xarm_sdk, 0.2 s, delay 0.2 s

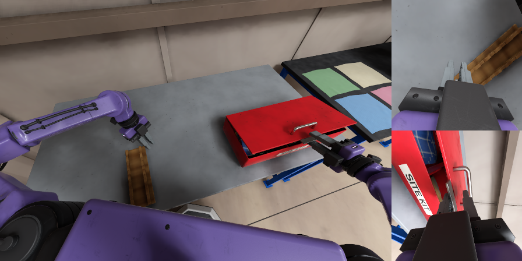R 447 -379 157, 84 40 -36, 33 16 93, 27. L 367 246 88, -14 -31 -94, -92 39 1, 16. Base. Head 9 56. Camera 121 10 602, 55 8 -83, 15 -99 0
right.set_servo_cartesian([447.3, -379.5, 157.2, 111.2, 0.0, 115.5])
right.set_gripper_position(248)
left.set_servo_cartesian([366.7, 245.5, 87.9, 179.7, -20.0, -112.8])
left.set_gripper_position(141)
base.move(0.0, 0.0, 0.0)
head.move(8.7, 56.1)

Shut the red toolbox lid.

right.set_servo_cartesian([443.8, -380.5, 138.7, 108.3, -0.1, 115.5])
right.set_gripper_position(242)
left.set_servo_cartesian([366.5, 245.9, 87.7, 179.7, -20.0, -112.8])
head.move(8.7, 55.9)
